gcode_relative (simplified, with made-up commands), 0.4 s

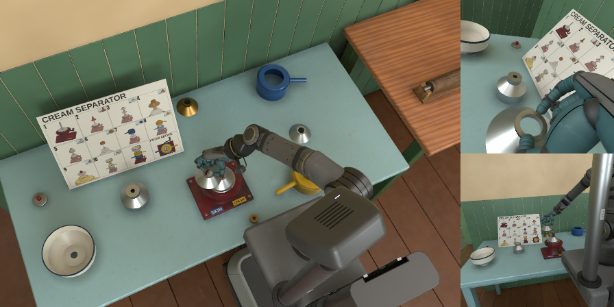R 352 232 957, -26 30 -92, 74 68 1, 18, tips 14 17 91, 14 58 92, 5 37 53. Base. Camera -134 460 2266, 36 -22 -91, -42 -91 5

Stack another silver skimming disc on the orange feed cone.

G91 G1 X8.7 Y-28.1 Z-2.0 A-0.1 B0.2 C-4.3 S2.7
M100 (index) -0.1 1.0 0.5
